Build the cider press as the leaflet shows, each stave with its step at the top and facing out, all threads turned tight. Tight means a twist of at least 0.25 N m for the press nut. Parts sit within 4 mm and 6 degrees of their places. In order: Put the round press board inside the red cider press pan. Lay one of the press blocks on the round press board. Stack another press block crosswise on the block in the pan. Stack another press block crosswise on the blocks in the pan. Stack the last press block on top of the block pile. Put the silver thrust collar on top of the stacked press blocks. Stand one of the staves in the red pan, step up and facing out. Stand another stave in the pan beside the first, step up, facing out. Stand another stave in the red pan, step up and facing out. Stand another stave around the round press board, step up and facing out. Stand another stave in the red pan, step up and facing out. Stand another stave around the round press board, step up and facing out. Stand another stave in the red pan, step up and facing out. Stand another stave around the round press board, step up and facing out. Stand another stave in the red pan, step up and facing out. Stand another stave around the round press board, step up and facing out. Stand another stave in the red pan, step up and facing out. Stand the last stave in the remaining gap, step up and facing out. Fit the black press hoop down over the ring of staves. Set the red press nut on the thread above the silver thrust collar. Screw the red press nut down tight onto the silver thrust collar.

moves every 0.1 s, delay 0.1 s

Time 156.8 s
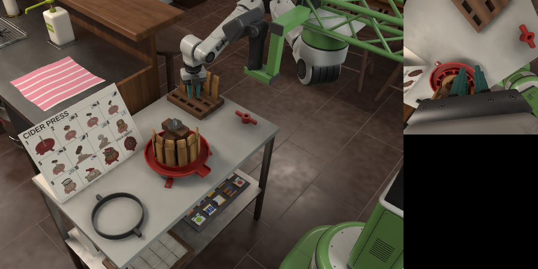C544 R490744566500600499596500528020e564651593

R497507564501482500500
R496507564501482501500e505515504
R496507563500482501500e500514502
R496507560500483500500e496515500
R496507555501484500500e492516499
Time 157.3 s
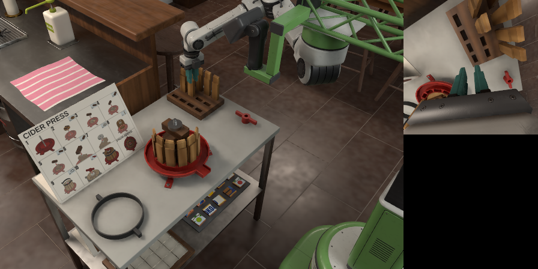C544 R488748596500600500584500554020e568658595

R497505544501487500500
R498503532501491500500
R498502520501494501500
R499501510
R499500504500498500500
